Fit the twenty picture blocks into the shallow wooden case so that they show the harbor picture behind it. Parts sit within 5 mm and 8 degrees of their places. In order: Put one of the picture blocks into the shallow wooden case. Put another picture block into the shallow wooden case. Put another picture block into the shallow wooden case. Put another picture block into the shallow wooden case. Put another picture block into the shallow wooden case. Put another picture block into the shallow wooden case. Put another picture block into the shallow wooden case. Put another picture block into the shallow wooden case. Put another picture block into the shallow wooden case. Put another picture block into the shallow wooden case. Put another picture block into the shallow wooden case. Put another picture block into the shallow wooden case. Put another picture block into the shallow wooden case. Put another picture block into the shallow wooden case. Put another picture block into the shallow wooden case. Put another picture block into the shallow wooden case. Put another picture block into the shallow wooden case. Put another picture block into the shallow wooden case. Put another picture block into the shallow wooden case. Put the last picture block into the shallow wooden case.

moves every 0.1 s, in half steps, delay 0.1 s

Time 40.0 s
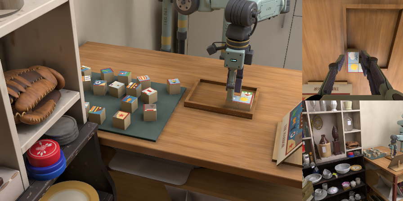C531 R561644508500600500535500594046e608598584

R409476492500494500500
R384482490500492500500
R369488490500492500500
R365488490500492500500
R368490488500492500500
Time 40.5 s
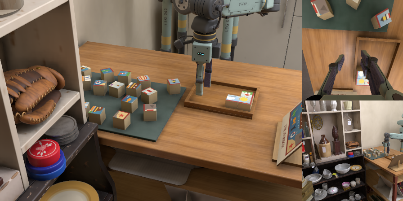C531 R538639506500600500529500596046e596593573

R371494489500492500500
R368498488498492501500
R369498490498492501500
R365502490498492501500
R366506489500492500500
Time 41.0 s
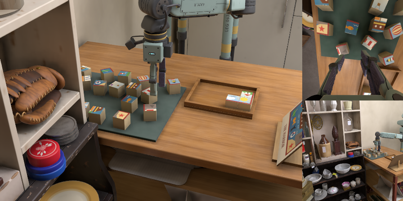C531 R500637503500600500522500598046e572591560

R368510488498492501500
R365512488498492501500
R371514489498492501500
R371516489498492501500
R384516490498494501500
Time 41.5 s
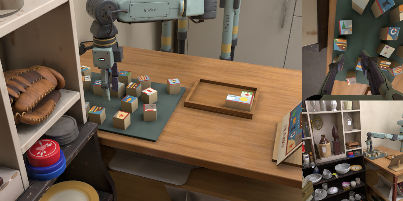C531 R466640501501600501514499599046e541592553

R398516490498496501500
R435512492
R463508495498498501500
R488502496
R496500498
